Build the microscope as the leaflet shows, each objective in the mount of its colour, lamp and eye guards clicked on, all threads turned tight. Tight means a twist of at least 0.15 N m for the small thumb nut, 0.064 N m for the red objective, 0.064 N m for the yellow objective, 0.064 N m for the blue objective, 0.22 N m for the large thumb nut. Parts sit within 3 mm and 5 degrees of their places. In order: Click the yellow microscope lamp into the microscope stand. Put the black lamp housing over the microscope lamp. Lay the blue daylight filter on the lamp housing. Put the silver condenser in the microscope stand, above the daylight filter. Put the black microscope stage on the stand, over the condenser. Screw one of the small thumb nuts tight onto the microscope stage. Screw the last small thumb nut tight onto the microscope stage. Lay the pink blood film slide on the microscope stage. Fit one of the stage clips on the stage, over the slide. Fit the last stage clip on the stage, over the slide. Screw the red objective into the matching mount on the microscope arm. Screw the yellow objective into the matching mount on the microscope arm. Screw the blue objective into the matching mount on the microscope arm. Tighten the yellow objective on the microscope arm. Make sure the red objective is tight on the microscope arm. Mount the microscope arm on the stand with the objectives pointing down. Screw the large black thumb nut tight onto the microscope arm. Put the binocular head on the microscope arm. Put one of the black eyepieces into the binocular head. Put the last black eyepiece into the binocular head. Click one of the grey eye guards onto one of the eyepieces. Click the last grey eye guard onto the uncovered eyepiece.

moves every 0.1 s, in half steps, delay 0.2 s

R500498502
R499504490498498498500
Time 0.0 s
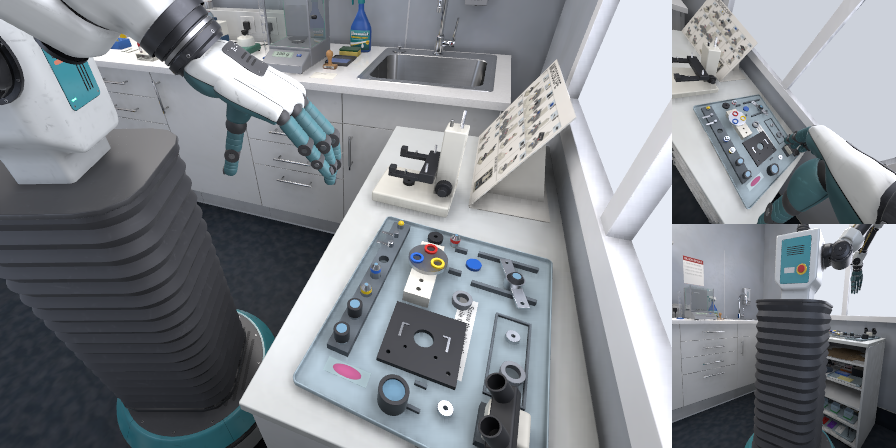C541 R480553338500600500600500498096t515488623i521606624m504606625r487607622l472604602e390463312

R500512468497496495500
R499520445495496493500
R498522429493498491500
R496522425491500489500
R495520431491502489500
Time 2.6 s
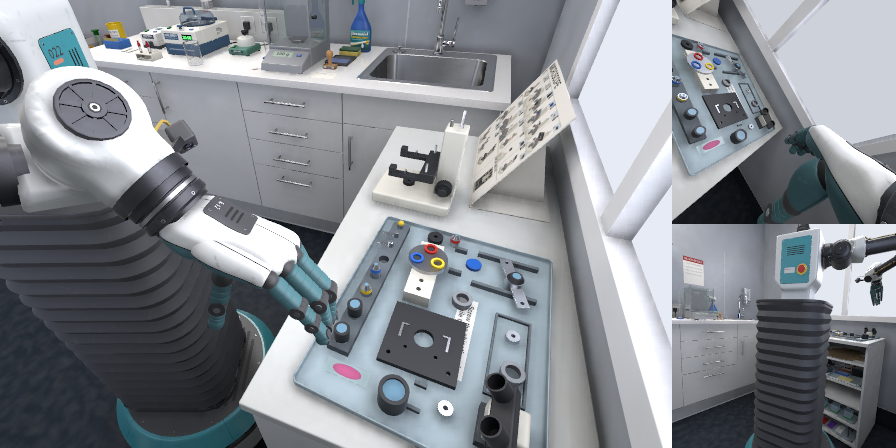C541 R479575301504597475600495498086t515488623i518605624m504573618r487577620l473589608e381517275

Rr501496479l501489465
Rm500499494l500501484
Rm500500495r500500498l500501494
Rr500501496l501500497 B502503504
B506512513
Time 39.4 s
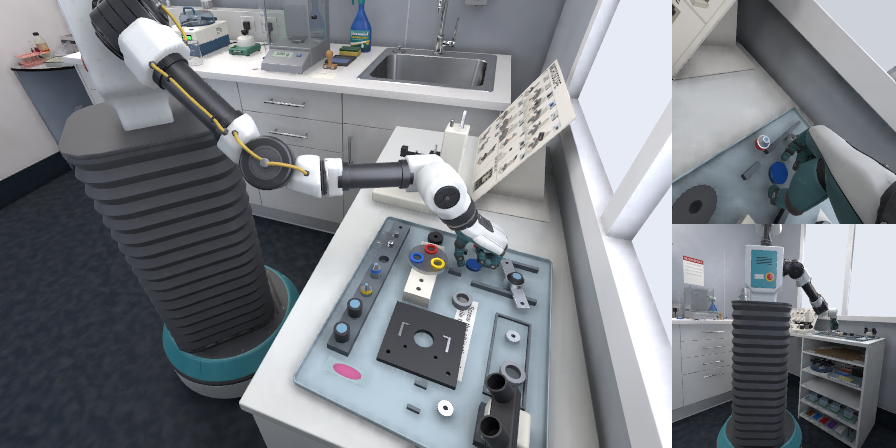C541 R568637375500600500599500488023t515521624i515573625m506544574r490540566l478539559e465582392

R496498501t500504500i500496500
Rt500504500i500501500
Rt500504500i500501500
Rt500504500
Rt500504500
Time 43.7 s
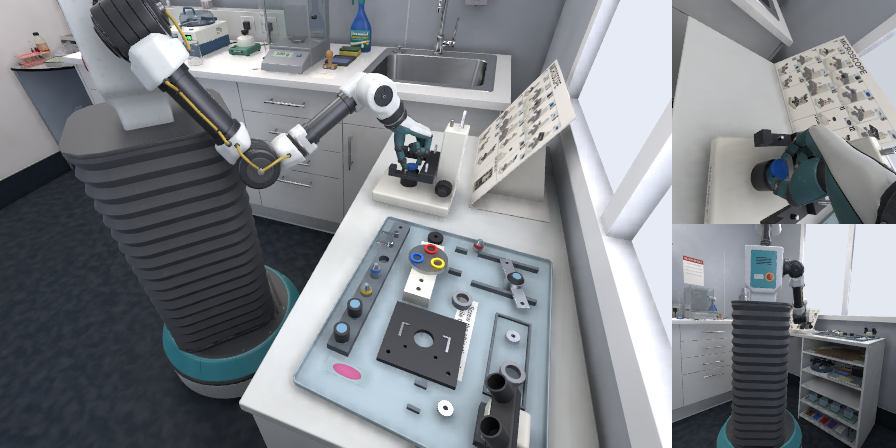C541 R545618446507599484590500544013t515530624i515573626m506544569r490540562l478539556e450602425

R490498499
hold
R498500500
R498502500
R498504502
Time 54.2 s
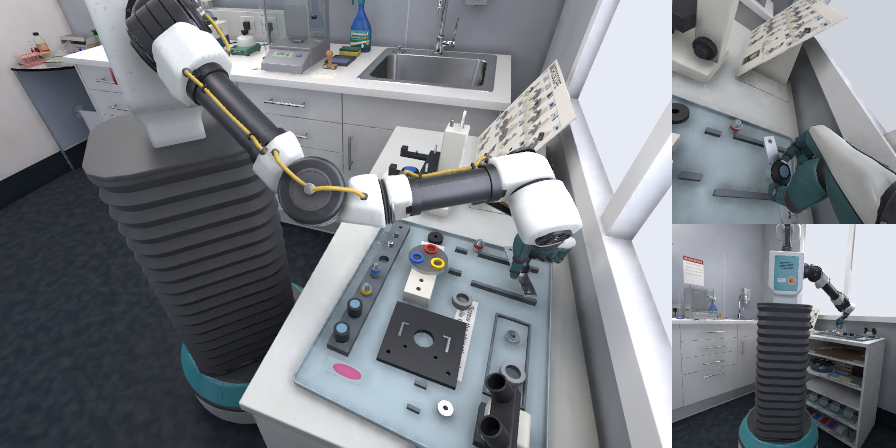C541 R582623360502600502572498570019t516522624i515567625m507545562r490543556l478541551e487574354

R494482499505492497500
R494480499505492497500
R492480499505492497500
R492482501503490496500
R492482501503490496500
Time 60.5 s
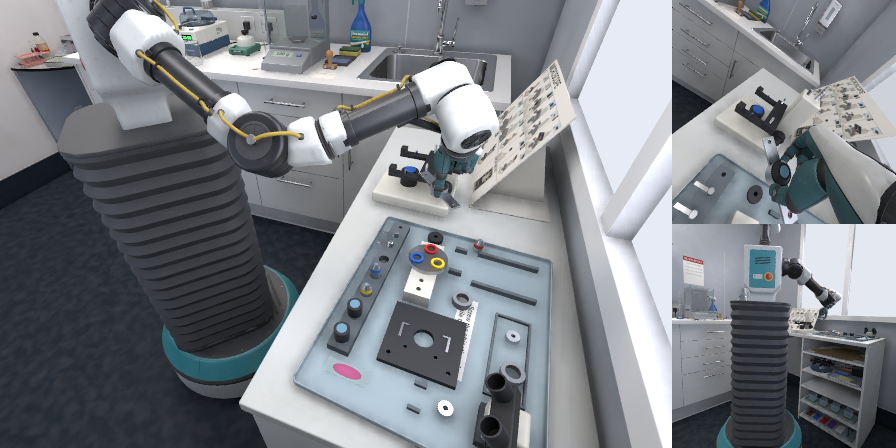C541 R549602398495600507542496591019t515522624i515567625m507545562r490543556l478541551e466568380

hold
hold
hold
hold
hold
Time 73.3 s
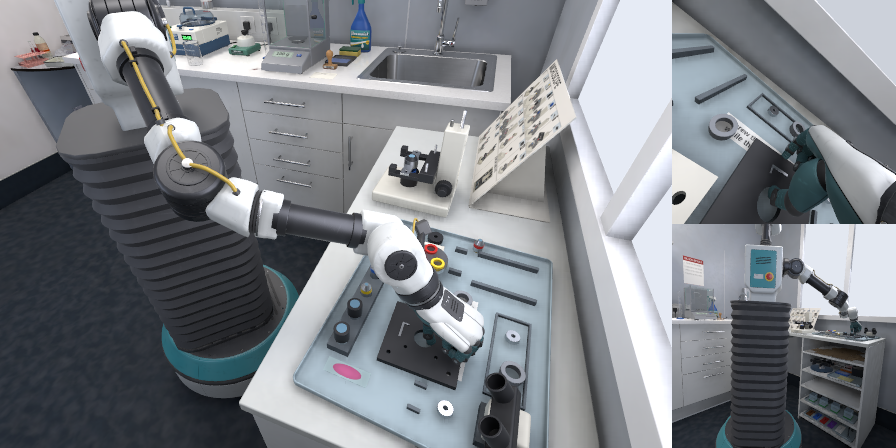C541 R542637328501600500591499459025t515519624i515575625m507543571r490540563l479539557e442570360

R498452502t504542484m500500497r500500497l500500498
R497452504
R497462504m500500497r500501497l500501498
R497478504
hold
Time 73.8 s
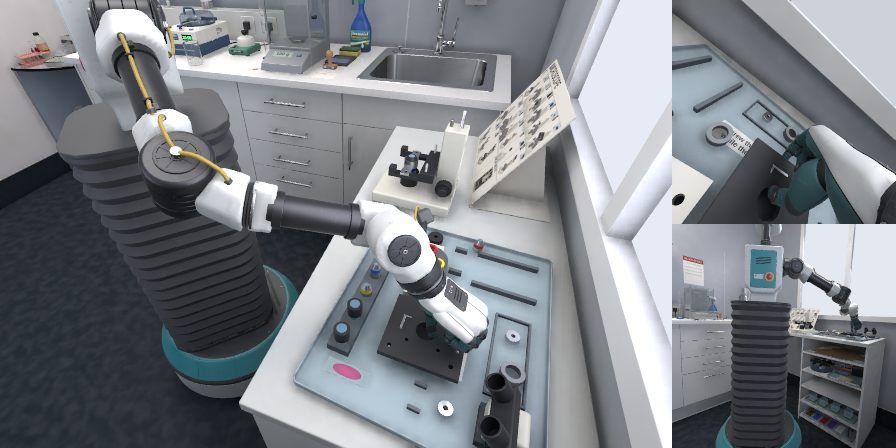C541 R542629328501600499591499459025t515519624i514574625m507543566r491540559l479540553e441563355

R496492501502500502500m500501498r499501498l500501499
hold
hold
R495494503m500501499r500502499l500500499
R497490504498502500500
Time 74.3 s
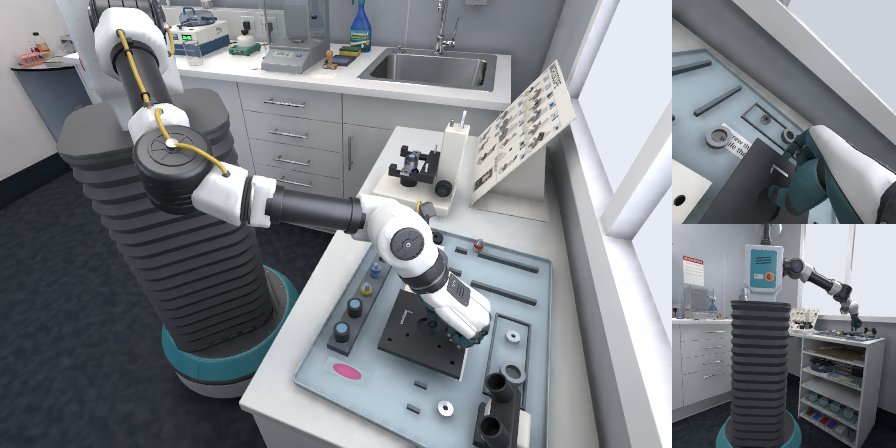C541 R542627328500600500591500459026t515519624i514575625m507544563r490541556l478542551e441562355

R499486504498506500500
R500482502498510500500
R502480502498510502500
R501480504498510502500
R501480504500510500500
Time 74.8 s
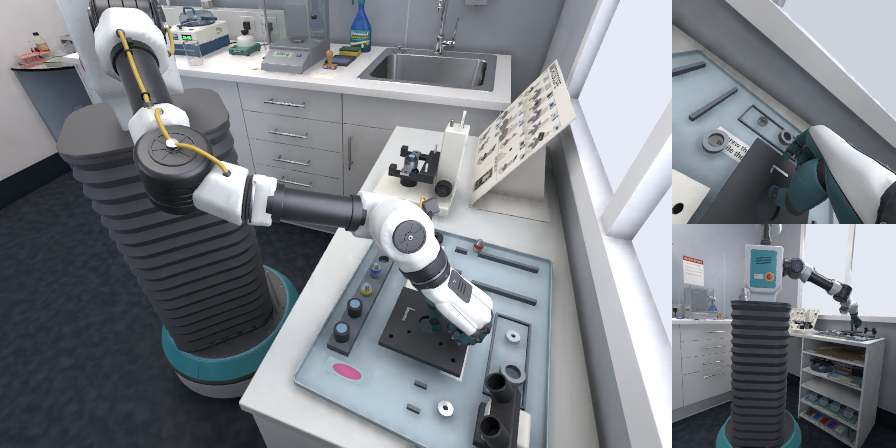C541 R543625327500600499589499455026t515519624i514575625m507545562r490543556l478542551e441562355

R500480502498508500500
R500478502498508500500t503542484
R501478504498510500500
R502478502498510502500
R502480502500510502500
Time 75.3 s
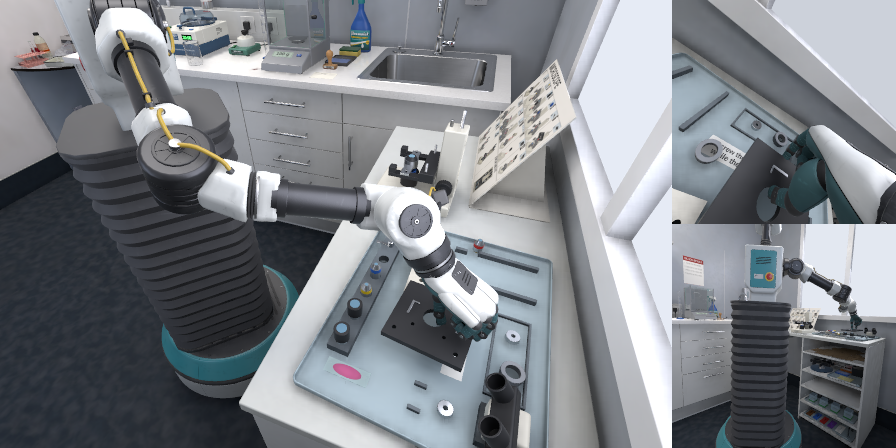C541 R544622328500600497585498447026t515519624i514575625m507545562r490543556l478542551e442562355

R502482502500508500500
R501482504498508500500
R499480504498510500500
R500480502498510500500
R502478502498510500500
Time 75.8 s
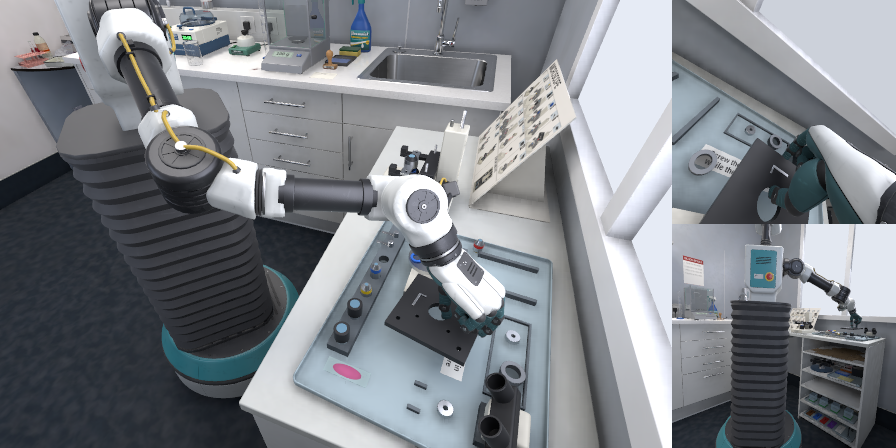C541 R545619328500600496580498441026t514519624i514575625m507545562r490543556l478542551e444564357

R502480502498510502500
R502480502500510502500
R502482502500508500500
R501480504498508500500
R501480504498508500500
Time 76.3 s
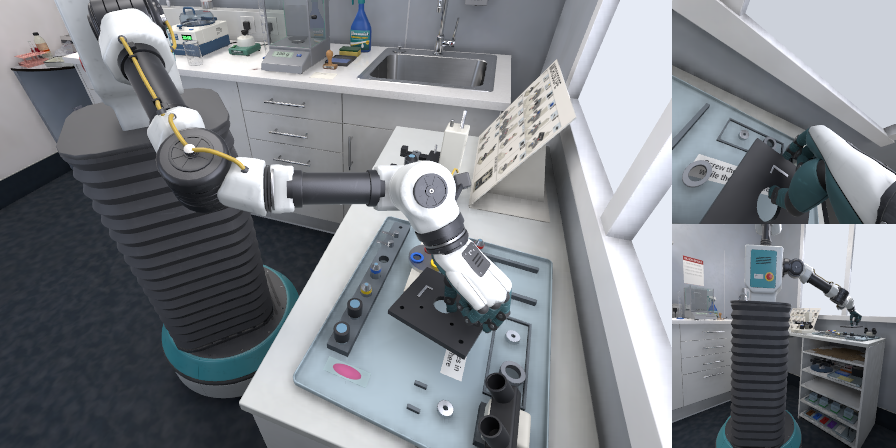C541 R547615328500600495575497434026t514519624i514575625m507545562r490543556l478542551e447566360

R501480504498510500500
R502480502498510502500
R502480502498510502500
R502480502500510500500
R502480502500510500500
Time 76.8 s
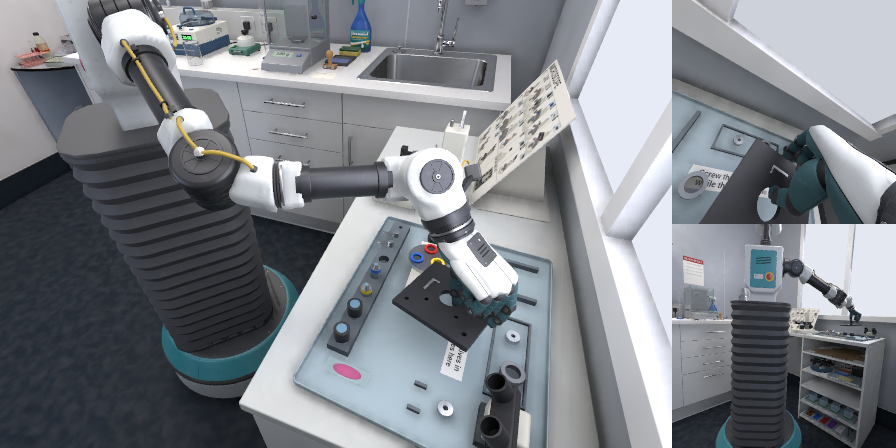C541 R548611328499600493570496428026t514519624i514575625m507545562r490543556l478542551e450568363

R502480502498508500500
R500480502498508500500
R500480502498510500500t502542484i507459484
R502480502500510500500
R501484504500506502500
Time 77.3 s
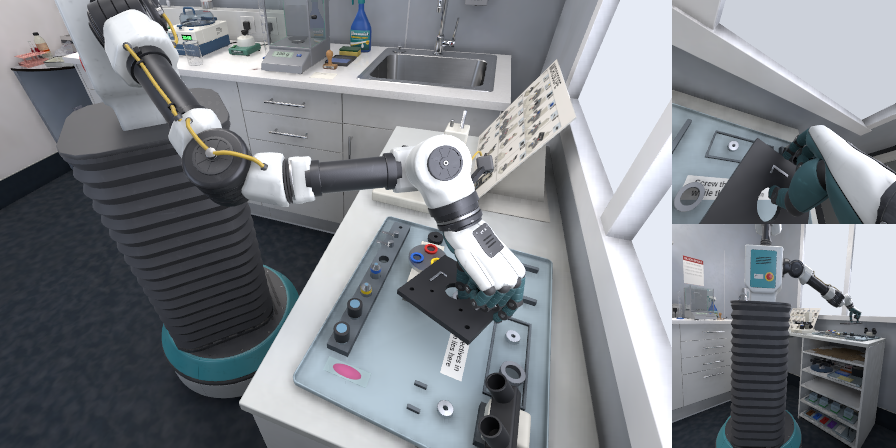C541 R549608328499600492563494423026t514519624i514575625m507545562r490543556l478542551e453569366

hold
R496492501500502500500t508541485
hold
R496494501
R495492505500498500500t510541485
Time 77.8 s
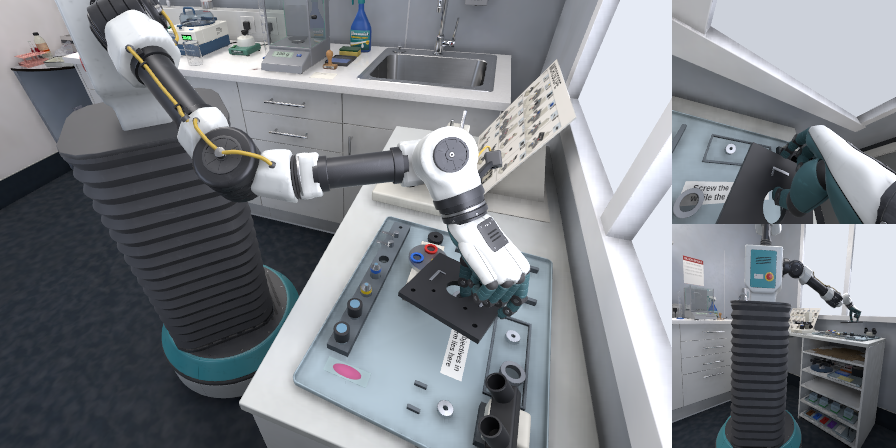C541 R550606328498600492560494421026t510520624i517575625m507545562r490543556l478542551e455569368

R496478516500492500500
R496458532500484500500
R494432558502470502500
R491414582502460502500
R490410602502456502500
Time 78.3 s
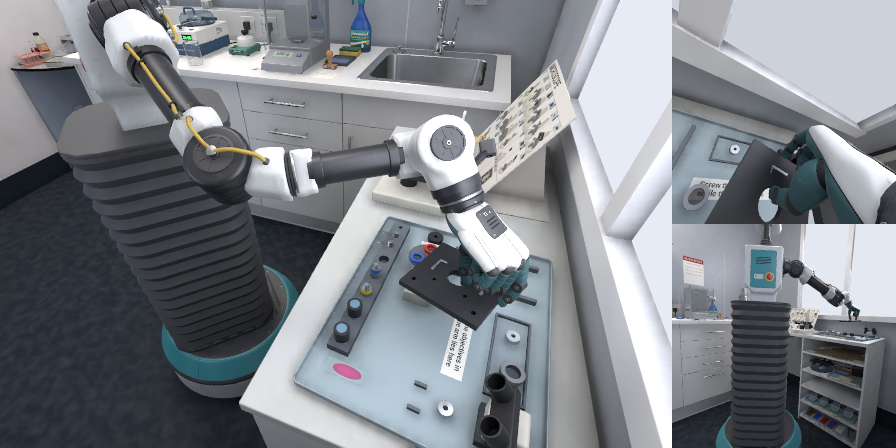C541 R550600334499600492569494428026t514519624i517575625m507545562r490543556l478542551e452565363

R490418616504454503500
R493428628504454503500
R492438630504456503500
R494448634504456503500t506542484i504460484
R496452637504458503500
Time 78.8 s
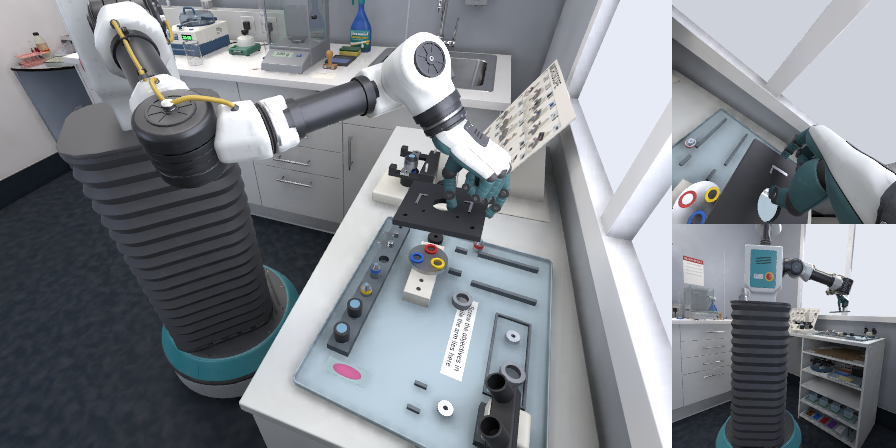C541 R548582363501600492591496460026t514519624i517575625m507545562r490543556l478542551e448551354

R497460639504458503500
R499466641502458502500
R497476641502458502500t502524489i503479490
R497484641502458502500t502522490
R498490633502460502500t498490506i497512506m499499512r500497510l501497509
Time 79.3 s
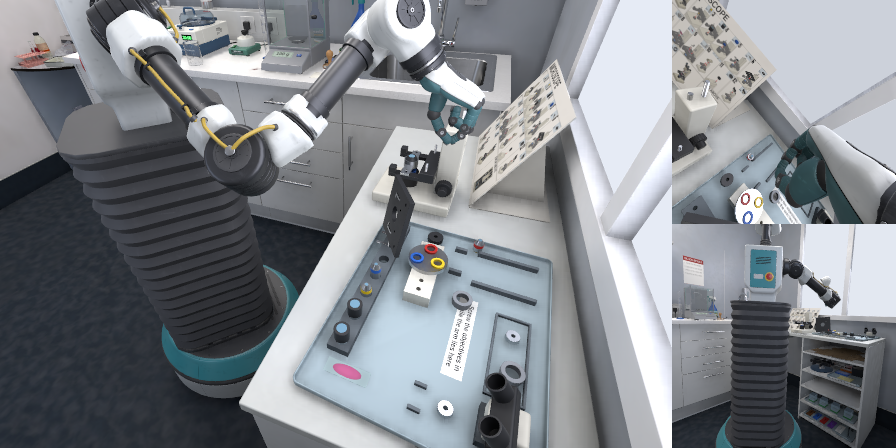C541 R548573398502600495600498496000t517543619i518551619m507545562r490543556l478542551e462573379

R498496589500472500500t499493505i498509505
R497498534t499496504i498506504
Rt499503501i499499501m500500503r500500503
R496496497t500505500i500495500
Rt500505500i501494500
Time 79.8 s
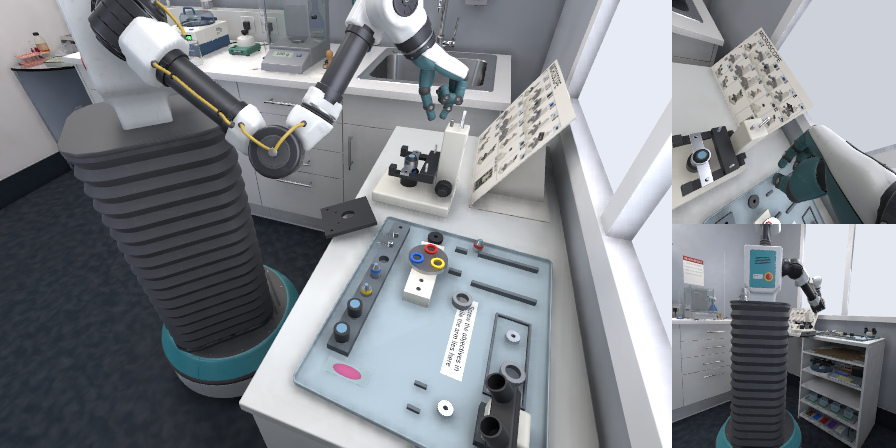C541 R548572416502600495599498516000t515538624i516559626m506544574r490540566l479539559e468579396

Rt500504500i501495500
Ri501494499
Rt502518493i503482492m500500498r500500498l500501499
Rt503528487i505472486m500500497r500500497l501500497
Rt502520492i503482492m500500497r500500497l501501497
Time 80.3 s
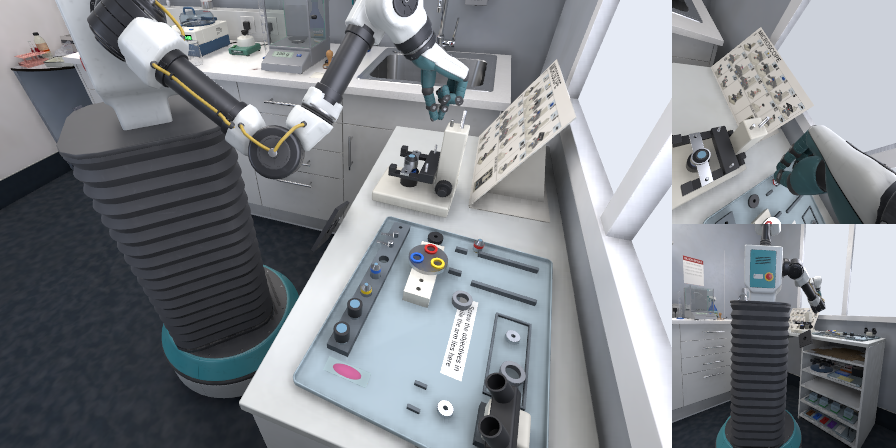C541 R548572416502600496599498515000t515542625i516552625m506543574r490540566l479539559e468579397

Rt502510496i502492497m500500497r500500497
Rt501502498i500498499m500500497r500500497l501500497
Rm500500497r500500497l500500498
Ri499497499m500500497l500500498
Rr500501499l500501499
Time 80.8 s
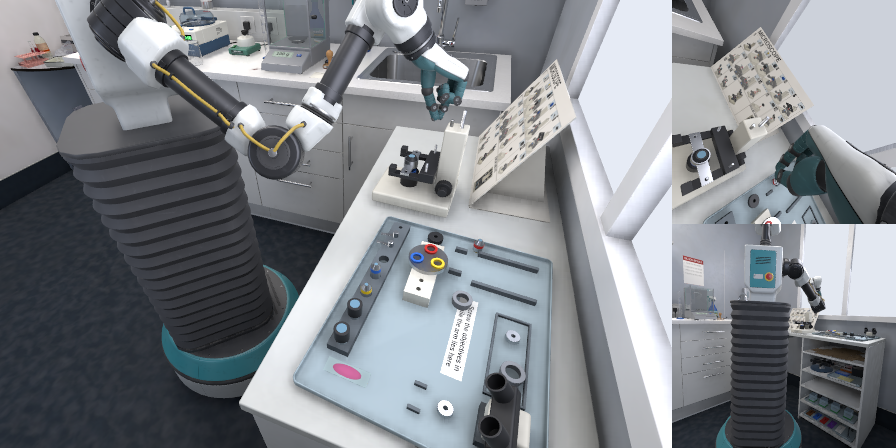C541 R548572416502600496599498515000t515542624i517553625m506544569r490540561l479539555e468579397

Rl500501500
Rt501503499i501497499m500500501
hold
hold
Ri500498499r499500501
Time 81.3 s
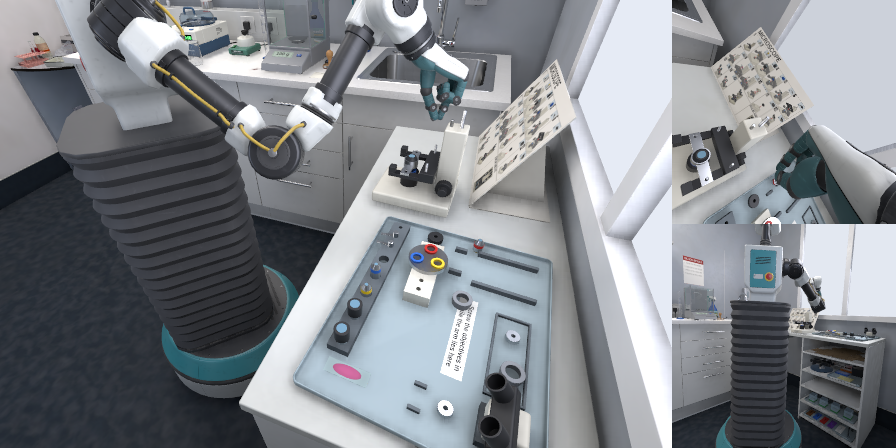C541 R548572416502600496599498515000t515542624i517553625m506544568r490541560l479540554e468579397

hold
hold
hold
R495516491
R493538481
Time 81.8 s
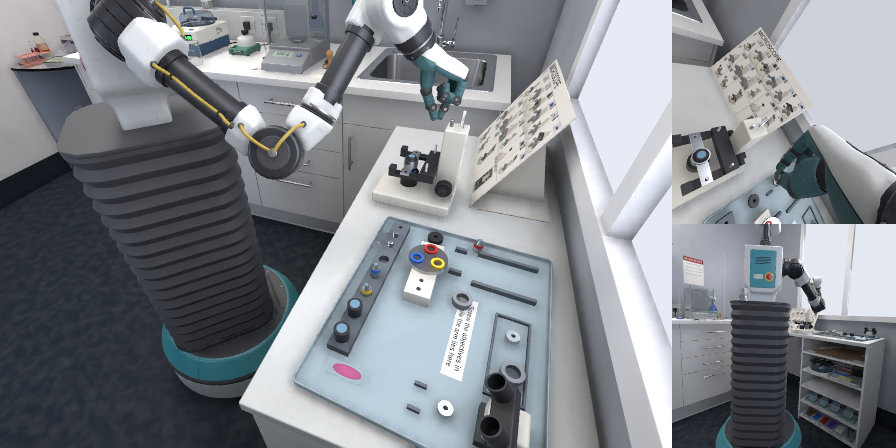C541 R548572416502600496599498515000t515542623i517553625m506544568r490541561l479540555e468579397

R492566469
R491582460502500500500
R490592456504500503500
R490588458504500503500
R490574466504500501500
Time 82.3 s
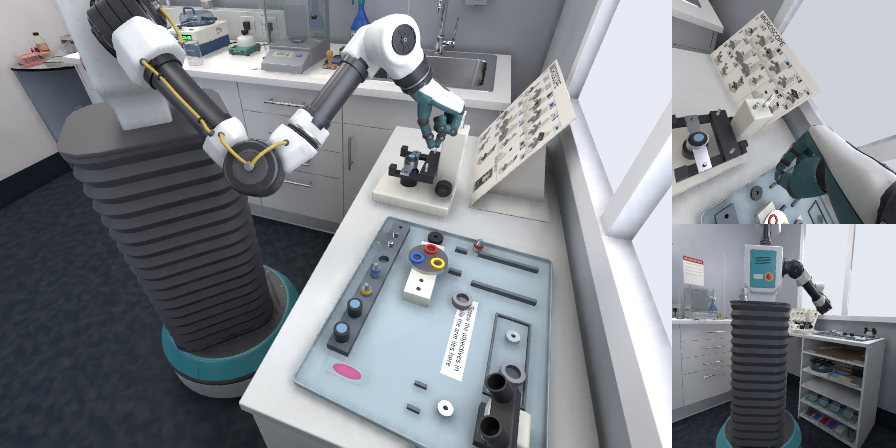C541 R546590408501600496599499515000t515542623i517553625m506544568r490541561l479540555e456581380

R494560473504500501500
R495544479504500501500
R496530485
R497514494
hold
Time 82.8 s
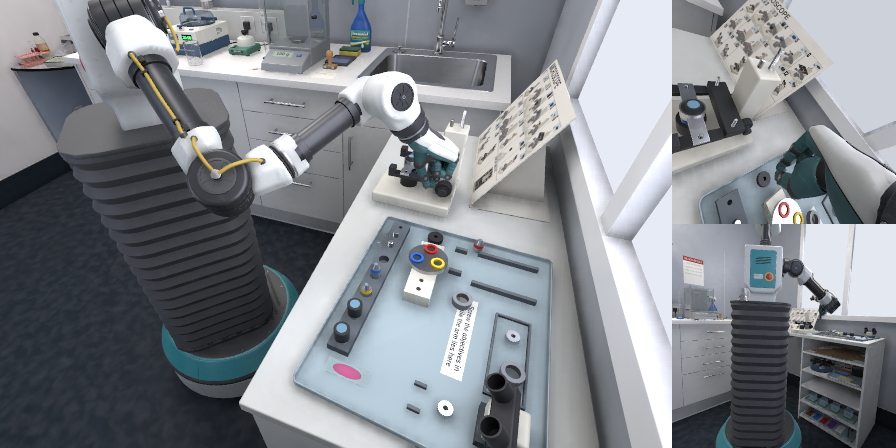C541 R545605401500600500599500515000t515542623i517553625m506544568r490541561l479540555e448579370

R498498502
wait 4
R500496502
hold
R500498502
hold
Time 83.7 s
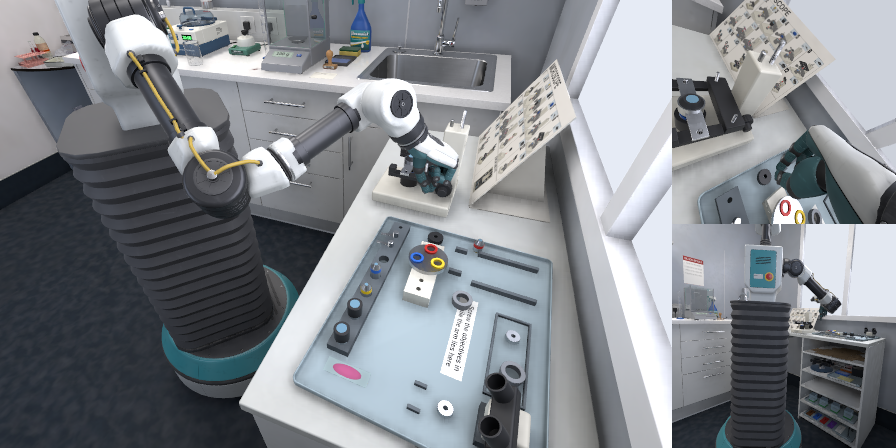C541 R545606400500600500599500515000t515542623i517553625m506544568r490541561l479540555e448579370

hold
hold
R476496517
R449496535
R418496555
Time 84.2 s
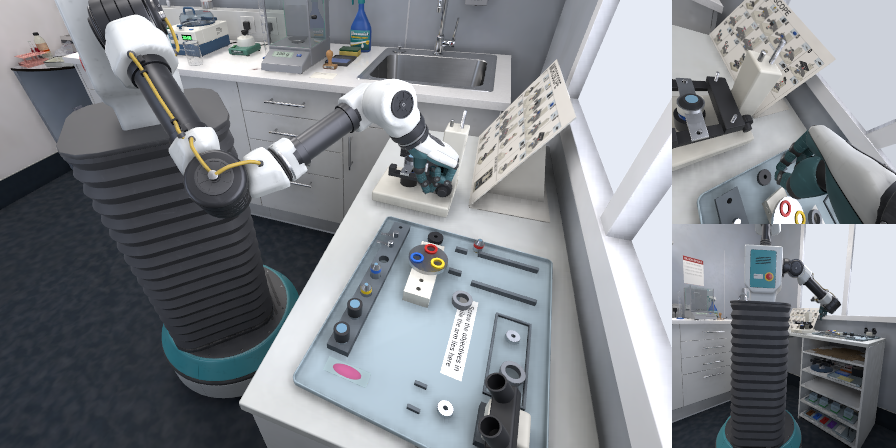C541 R544606401500600500599500515000t515542623i517553625m506544568r490541561l479540555e447579369

R400494569
R389496578502500502500
R391496578
R404498568
R420498558
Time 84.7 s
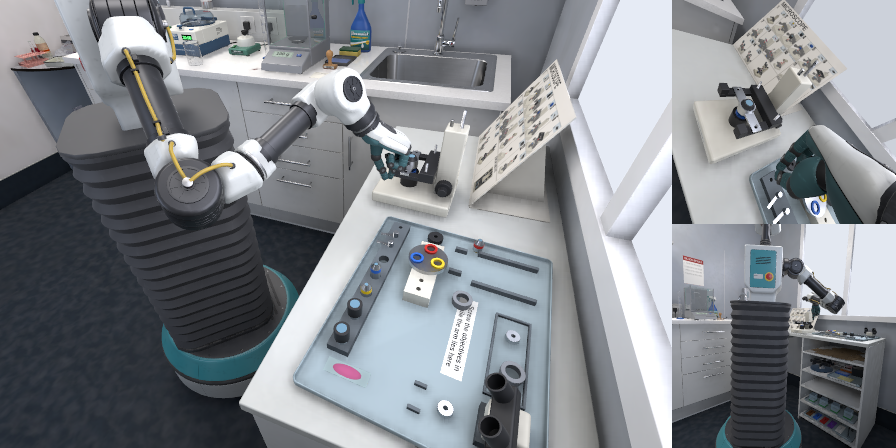C541 R519605418501600500599499515000t515542623i517553625m506544568r490541561l479540555e435582365

R441498545
R461498531
R481498518i500497499
R493498507
hold
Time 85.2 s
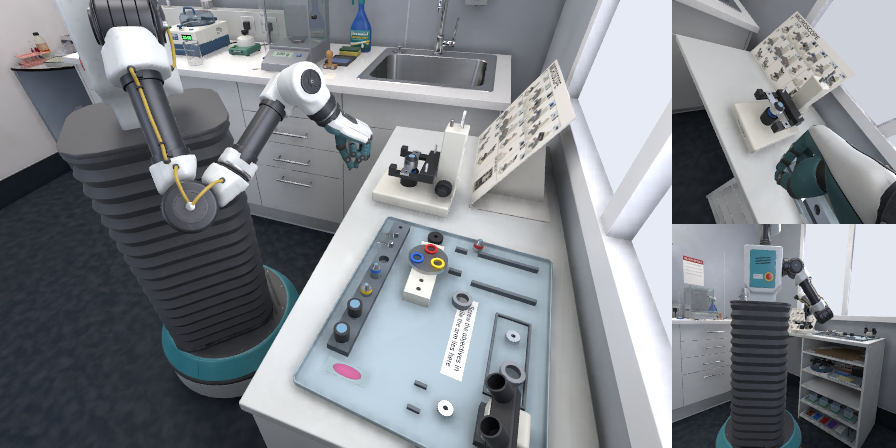C541 R505605427500600500599500515000t515542623i517553625m506544568r490541561l479540555e427598380

hold
hold
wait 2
R501498506
hold
hold
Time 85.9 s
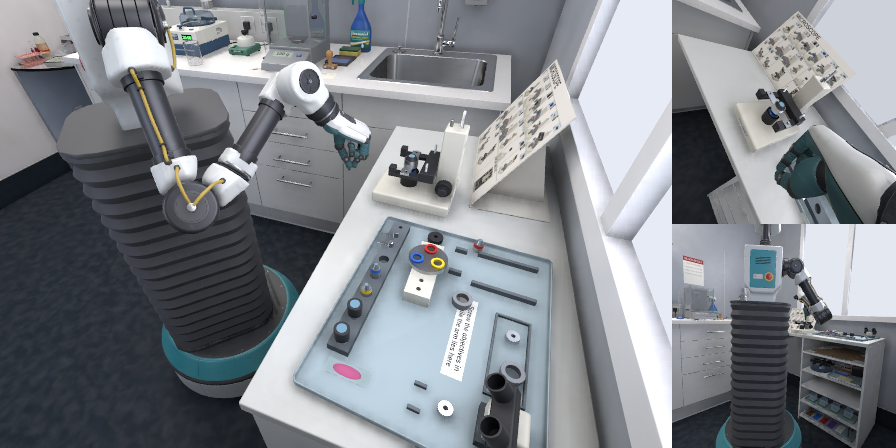C541 R505605427500600500599500515000t515542623i517553625m506544568r490541561l479540555e427599381

hold
B500500502
B500500508
B500500517
R499498504 B500500526
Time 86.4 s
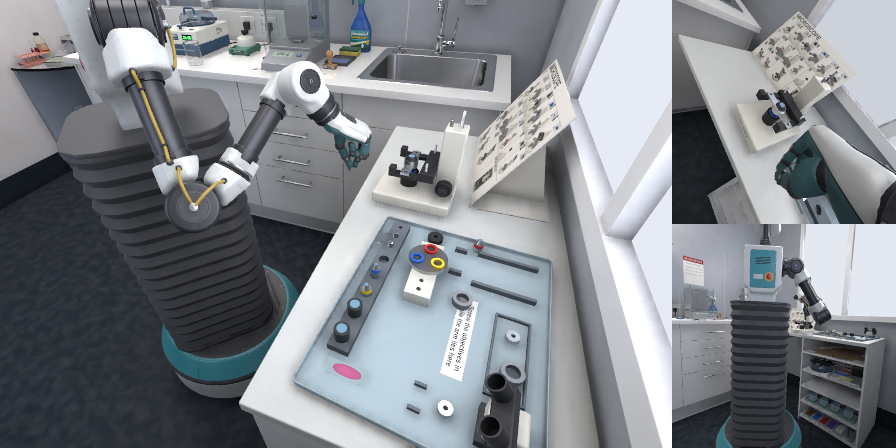C541 R506605428500600500599500516000t515542623i517553625m506544568r490541561l479540555e428599382

B500500535
B500500544
B500500551
B500500557
B500500564
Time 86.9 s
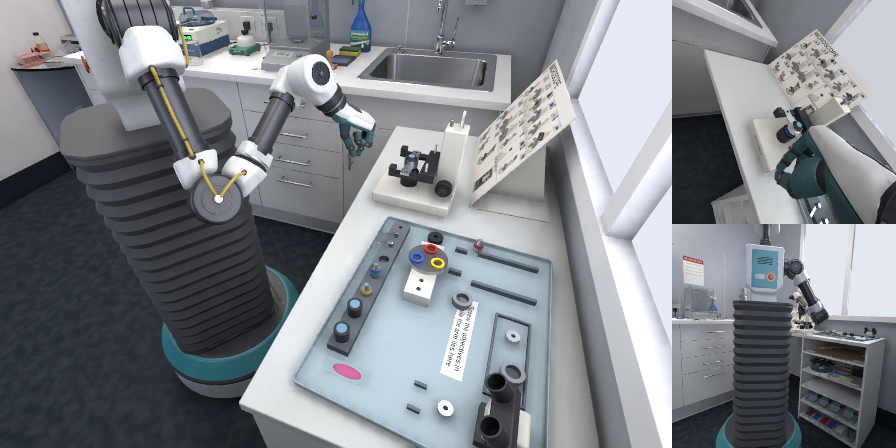C541 R510605446500600500595500530000t515542623i517553625m506544568r490541561l479540555e439599389

B500500570
B500500575
B500500577
R497498504 B500500581
B500500583
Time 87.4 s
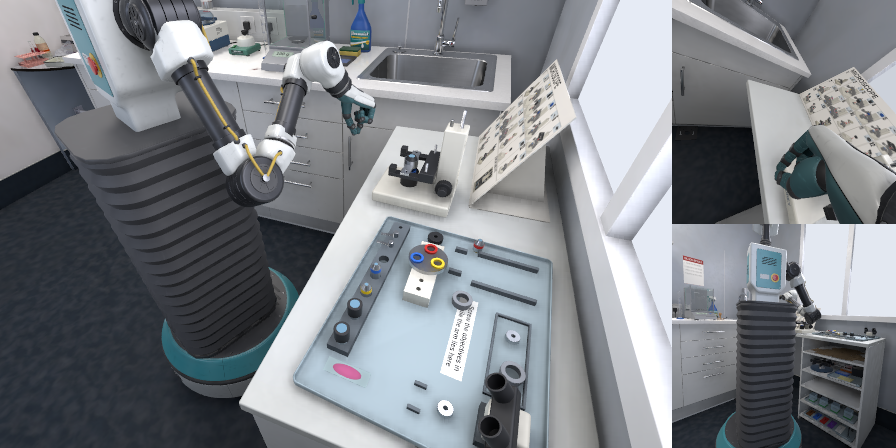C541 R510605479500600500584500554000t515542623i517553625m506544568r490541561l479540555e457599406

B500500583
B500500581
B500500581
B500500577
B500500575
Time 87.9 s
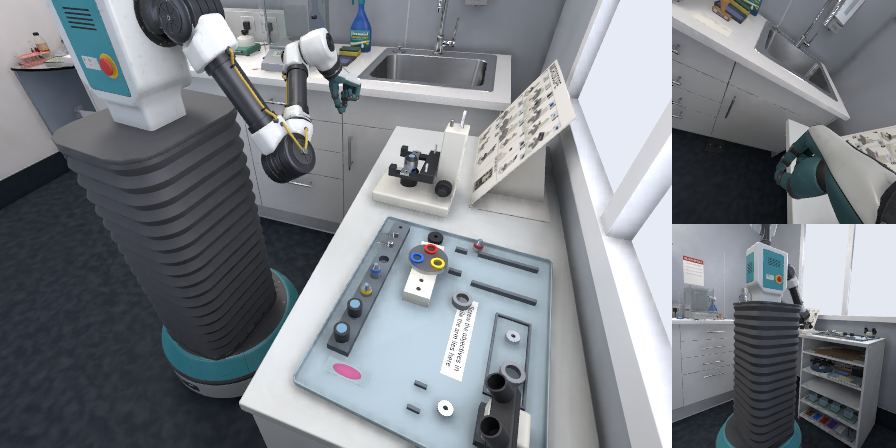C541 R499605516500600500564500577000t515542623i517553625m506544568r490541561l479540555e470599430

B500500571
B500500565
B500500558
B500500552
B500500545
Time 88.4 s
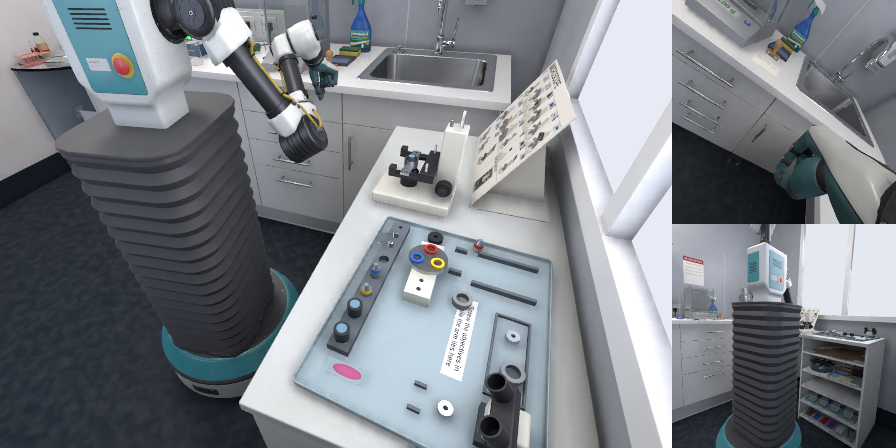C541 R482605543500600500542500591000t515542623i517553625m506544568r490541561l479540555e476599453

B500500536
B500500527
B500500518
B500500509
hold
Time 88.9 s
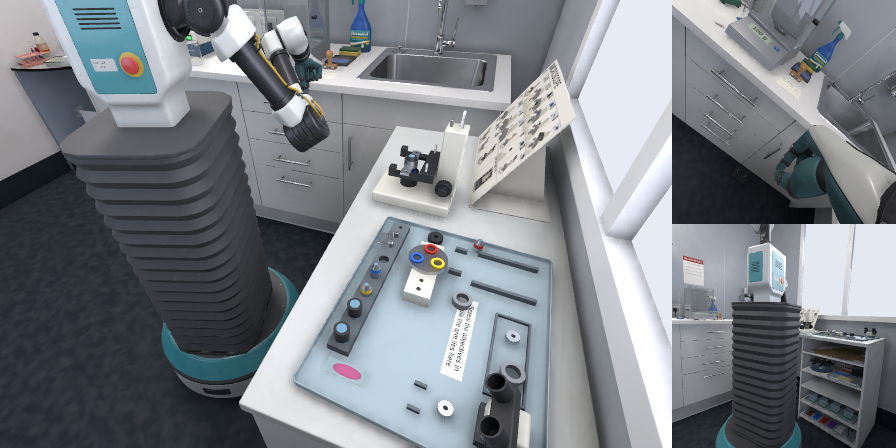C541 R471605555500600500531500595000t515542623i517553625m506544568r490541561l479540555e477599465

hold
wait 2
R498500502500498498500
R500504502498496498500
R502508502497494495500
R501512504495492493500
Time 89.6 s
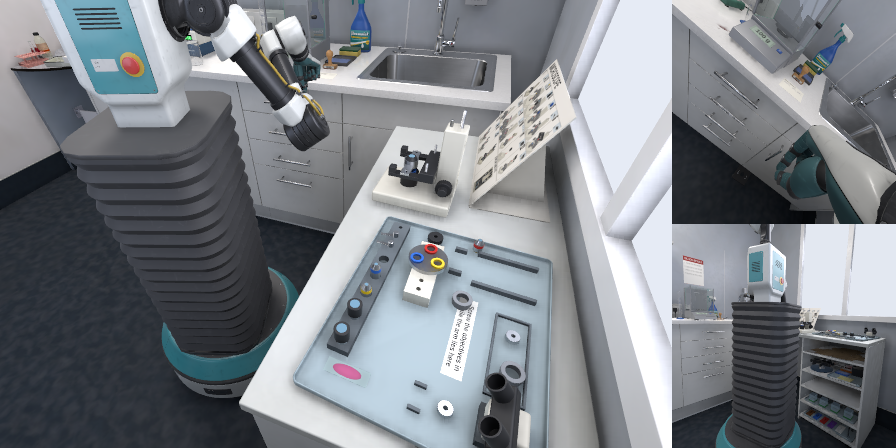C541 R471606555500600500529500596000t515542623i517553625m506544568r490541561l479540555e477599465

R503518505495488491500
R505522505495486491500
R509526505493482489500i501498500
R509530505491480489500
R511534506492478487500
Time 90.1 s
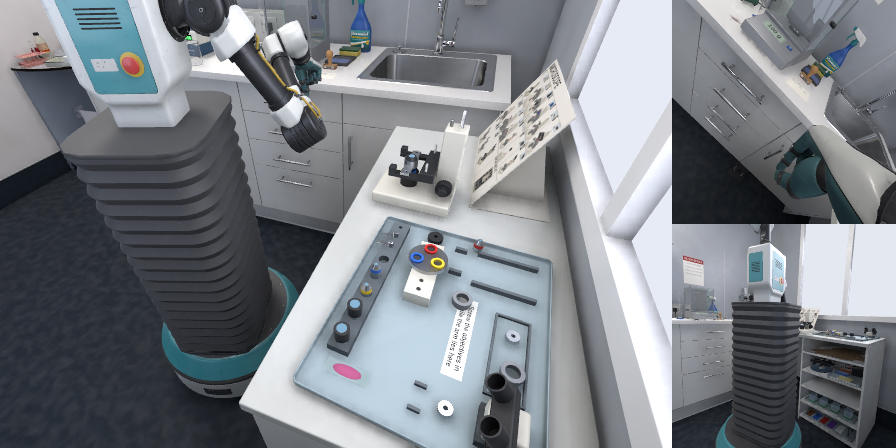C541 R473610556507600496520503598000t515542623i517553625m506544568r490541561l479540555e475601465

R512538504492474485500i500497499
R514542504490472483500
R514546504488470482500
R516550504488468482500
R516552502489466480500
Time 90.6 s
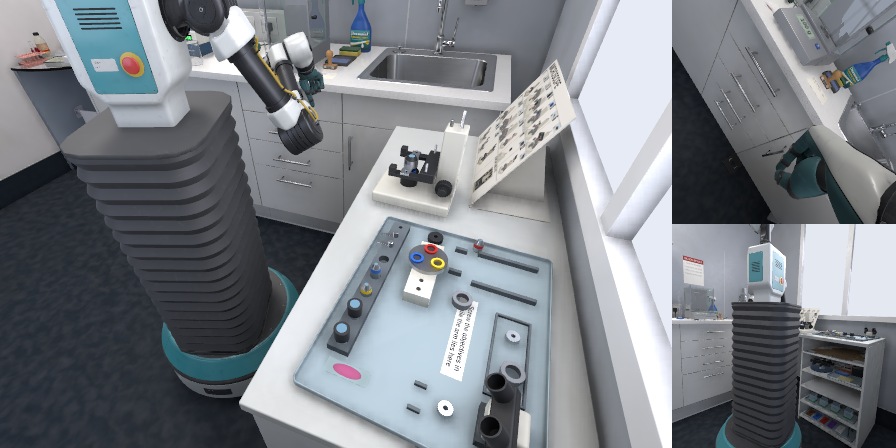C541 R477621557521597491499510600000t515542623i517553626m506544568r490541561l479540555e471603465

R516556500487462480500
R516558500487460478500
R516560500487458478500
R516560498487456478500
R517560496485454478500
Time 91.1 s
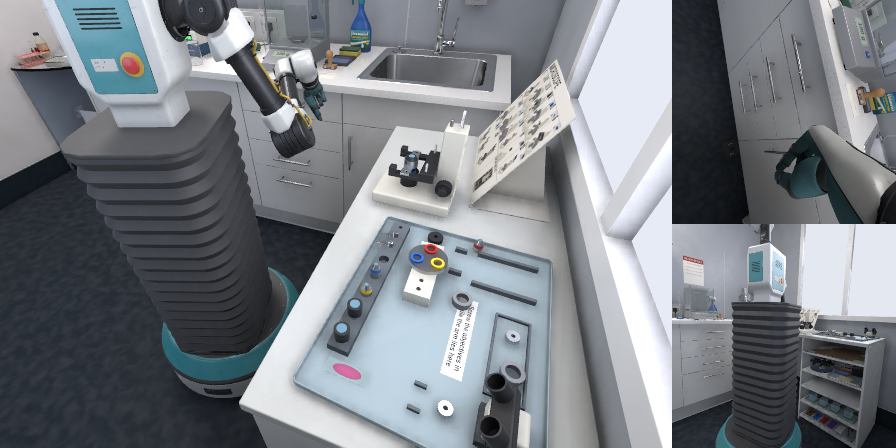C541 R483635557541591490471524593000t515542623i517553626m506544568r490541561l479540555e465606465

R517562496485452476500
R514562498487452476500
R512560498487450476500
R511560495485448478500
R509560495485448478500
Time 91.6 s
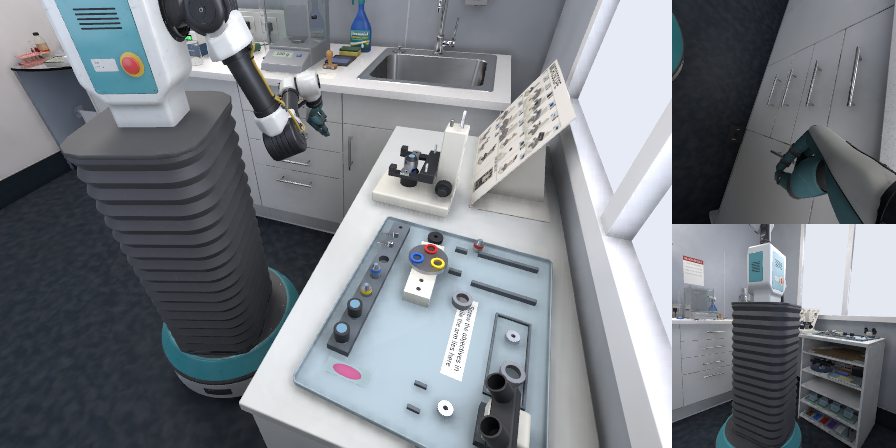C541 R488651557561580500443543570000t515542623i517553626m506544568r490541561l479540555e460608465

R505558495485448478500
R503556494487448478500
R501556494487446478500
R499556494487446480500
R495554493485446480500
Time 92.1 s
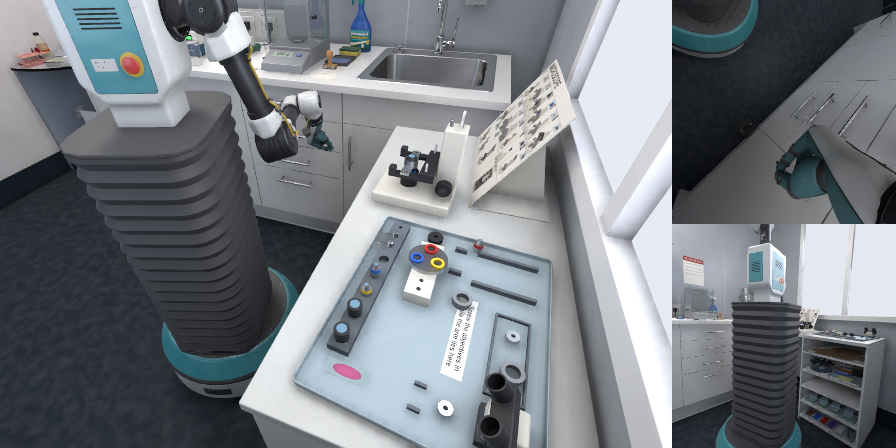C541 R491666556570568521430563533000t515542623i517553626m506544568r490541561l479540555e454610466

R491552493486448482500
R489550490486450484500
R487546490488452484500
R485544490488452484500
R481542489488454486500
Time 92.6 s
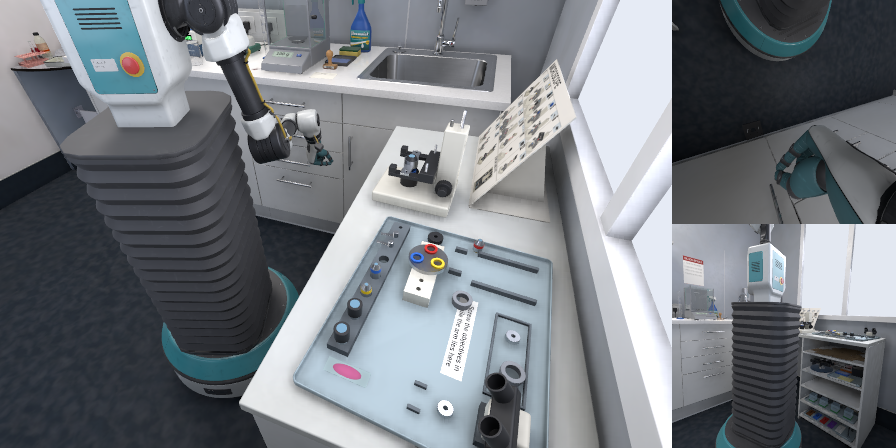C541 R489681555566561545435575493000t515542623i517553626m506544568r490541561l479540555e449611467

R481540491489456488500
R481536491489460488500
R481534489491462491500
R479530489491466493500
R481526489493470493500
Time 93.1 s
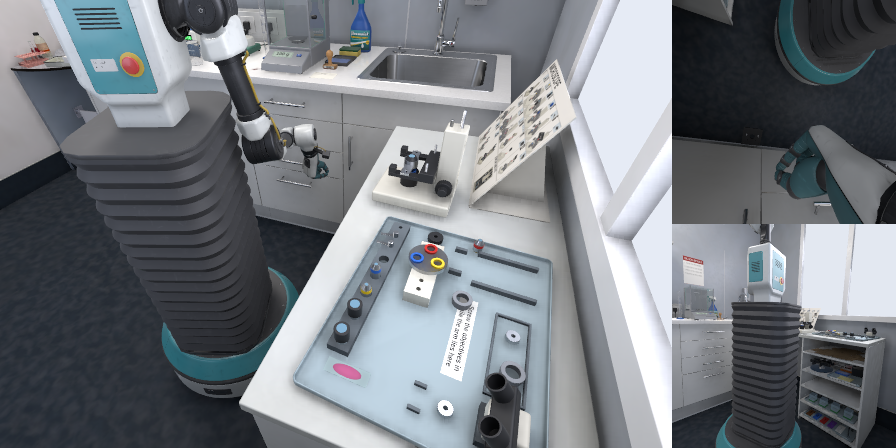C541 R484691554551559562453580463000t515542623i517553626m506544568r490541561l479540555e445612467

R481524491493472493500
R485520492495474495500
R487516494495480495500
R489512494496484497500
R491508495496488497500
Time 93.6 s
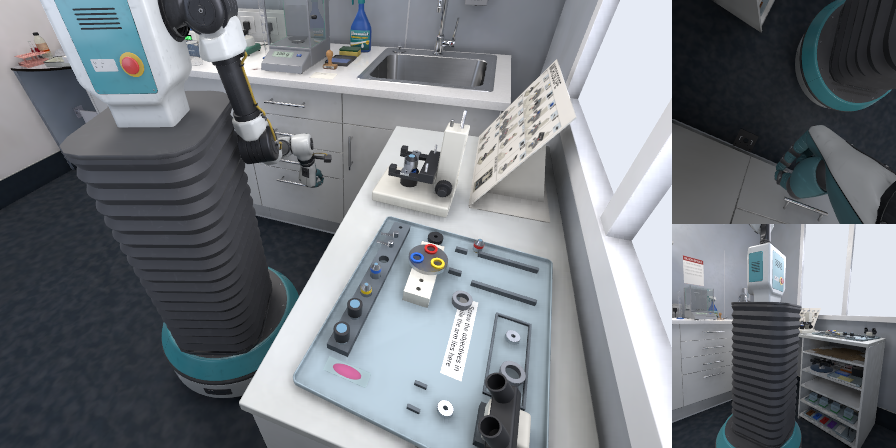C541 R479698552537561570468579448000t515542623i517553626m506544568r490541561l479540555e442612468

R495504495498492498500
hold
hold
R498498500
hold
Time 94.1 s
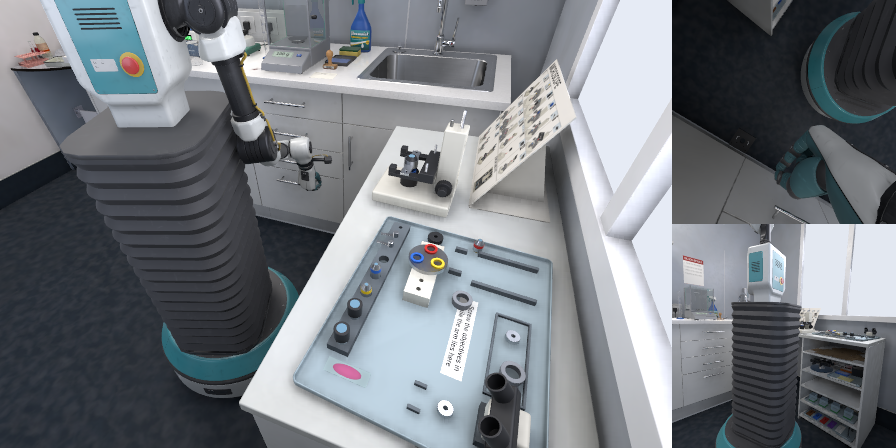C541 R478701551533561572474579444000t515542623i517553626m506544568r490541561l479540555e442612468

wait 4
R500496500
hold
hold
hold
R500500500
R500504500
R498510500e502514500
R498518500e502526498
R498528498e503536496
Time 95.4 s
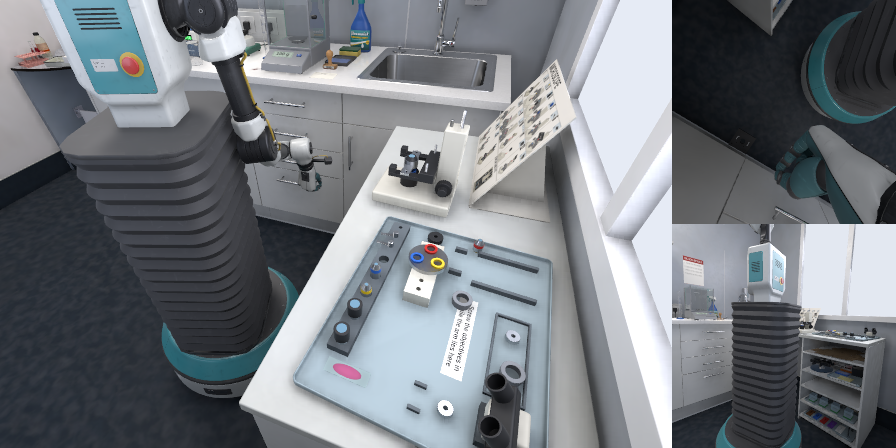C541 R478702551533561572474579444000t515542623i517553626m506544568r490541561l479540555e442613468

R500532500e502538498
R498540500498500500500e502542500
R498544500e502546502
R498550500e501546504
R498548500e502546502
